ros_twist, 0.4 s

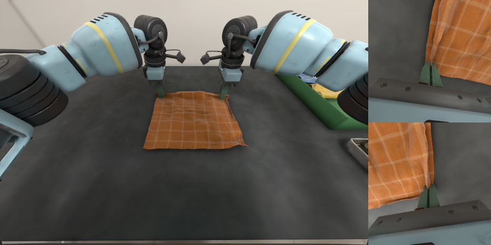R 657 -150 14, 0 0 -100, 100 0 0, 2. L 666 93 14, -1 0 -100, -100 -1 1, 2. Base. Head 0 49. Camera 249 0 312, 66 0 -75, 0 -100 0

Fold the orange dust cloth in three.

right_twist: {linear: {x: -0.009, y: -0.001, z: 0.039}, angular: {x: 0.06, y: -0.12, z: -0.02}}
right_gripper: {position: 0.000}
left_twist: {linear: {x: -0.011, y: 0.001, z: 0.036}, angular: {x: -0.08, y: -0.14, z: -0.02}}
left_gripper: {position: 0.000}
cmd_vel: {linear: {x: 0.000, y: 0.000}, angular: {z: 0.000}}
head: {pan: 0.00, tilt: 0.00}
